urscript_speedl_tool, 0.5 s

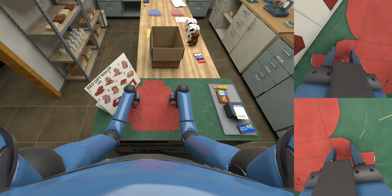R 217 813 480, -6 98 21, 100 7 0, 48. L -96 814 478, 6 98 21, 100 -6 1, 47. Base. Head 0 58. Camera 849, 0 85 53, 100 0 0

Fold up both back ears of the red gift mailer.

speedl(in_tool([0.015, -0.087, -0.070, 0.48, -0.01, 0.09]), a=5) # right
rq_move(158) # right
speedl(in_tool([0.016, 0.086, -0.070, -0.48, 0.00, -0.11]), a=5) # left
rq_move(155) # left
set_base([0.000, 0.000, 0.000])
set_head([0.00, 0.00])
